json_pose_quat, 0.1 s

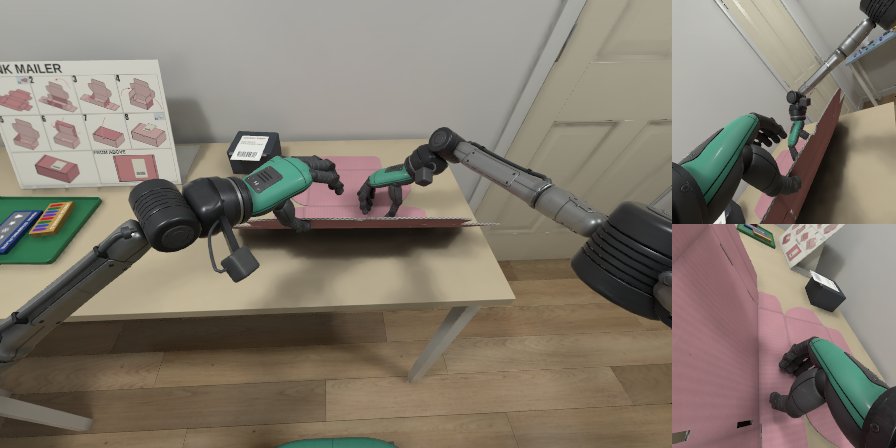R 616 -119 798, -14 9 -99, 48 88 1, 39, tips 15 20 124, 21 74 125, 4 73 124, -12 74 122, -27 77 109. L 466 12 968, 36 -43 -83, -53 64 -56, 63, tips 14 -9 125, 21 -86 126, 4 -87 125, -12 -87 122, -28 -89 109. Base. Head -2 41. Camera 137 -2 1290, 67 -2 -74, -3 -100 0
{"right": {"position": [0.616, -0.119, 0.798], "rotation": [0.079, -0.247, -0.966, -0.027], "gripper": 0.039, "thumb": [0.015, 0.020, 0.124], "index": [0.021, 0.074, 0.125], "middle": [0.004, 0.073, 0.124], "ring": [-0.012, 0.074, 0.122], "little": [-0.027, 0.077, 0.109]}, "left": {"position": [0.466, 0.012, 0.968], "rotation": [0.102, -0.325, 0.900, -0.273], "gripper": 0.063, "thumb": [0.014, -0.009, 0.125], "index": [0.021, -0.086, 0.126], "middle": [0.004, -0.087, 0.125], "ring": [-0.012, -0.087, 0.122], "little": [-0.028, -0.089, 0.109]}, "base": [0.000, 0.000, 0.000], "head": [-0.032, 0.709]}

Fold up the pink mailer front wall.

{"right": {"position": [0.615, -0.121, 0.787], "rotation": [0.087, -0.247, -0.965, -0.020], "gripper": 0.043, "thumb": [0.015, 0.019, 0.124], "middle": [0.003, 0.080, 0.128], "ring": [-0.013, 0.078, 0.123], "little": [-0.027, 0.078, 0.109]}, "left": {"position": [0.479, 0.012, 0.973], "rotation": [0.107, -0.345, 0.892, -0.271], "gripper": 0.061, "thumb": [0.014, -0.010, 0.125], "index": [0.021, -0.087, 0.126]}, "head": [-0.034, 0.709]}
